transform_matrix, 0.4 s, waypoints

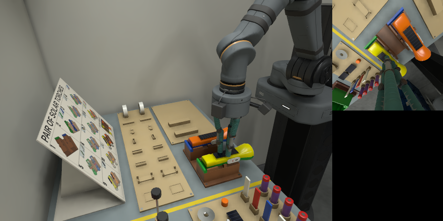R 453 188 891, 1 1 -100, -3 -100 -1, 16. Base. Camera 768 640 1324, -25 -84 -48, -95 31 -6
matrix: 1.000 -0.025 0.010 0.453 -0.025 -1.000 0.005 0.188 0.010 -0.006 -1.000 0.891; gripper: 0.016
base: 0.000 0.000 0.000

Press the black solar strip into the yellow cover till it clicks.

matrix: 1.000 -0.025 0.010 0.452 -0.025 -1.000 0.005 0.188 0.010 -0.006 -1.000 0.882
